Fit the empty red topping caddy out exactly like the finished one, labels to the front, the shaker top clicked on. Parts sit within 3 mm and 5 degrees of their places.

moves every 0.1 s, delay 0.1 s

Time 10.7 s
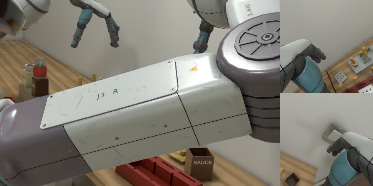C516 R546538491499600500590501543119t521486652i530630654m506630655e536521370 L463556605500600500410501457119t521514652i530370654m506370654e351575601

hold
B500501500
B498504500
B496509500
B494514500
B493519500
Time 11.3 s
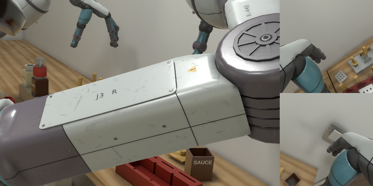C516 R545539491499600500590501543119t521486652i530630654m506630655e535521371 L462556606500600500410500457119t521514652i530370654m506370654e350575602

B492523500
B490527500
B489530500
B487533500
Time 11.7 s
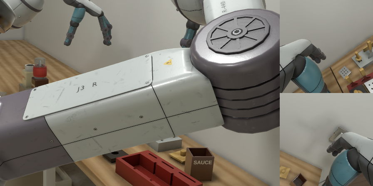C516 R539538497499600500590501543119t521486652i530630654m506630655e528521377 L456556611500600500410500457119t521514652i530370654m506370654e344575609

B486535500
B485538500
B485540500
B485541500
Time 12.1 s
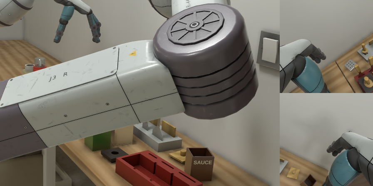C516 R527538508499600500590501543119t521486652i530630654m506630655e517521387 L444556622500600500410500457119t521514652i530370654m506370654e333575619

B484541500
B484541500
B485540500
B485539500
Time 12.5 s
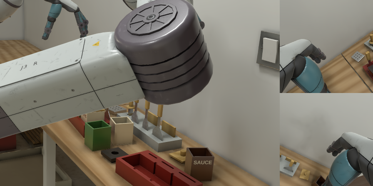C516 R514538521499600500590501543119t521486652i530630654m506630655e505521399 L431556635500600500410500457119t521514652i530370654m506370654e320575631

B486537500
B486535500
B488532500
B489529500
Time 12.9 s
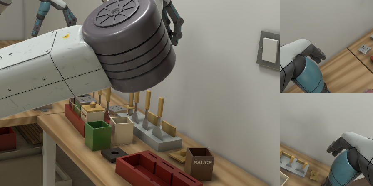C516 R502538532500600500590501543119t521486652i530630654m506630655e493521411 L419556646500600500410500457119t521514652i530370654m506370654e308575642

B490526500
B491522500
B493518499
B495513500
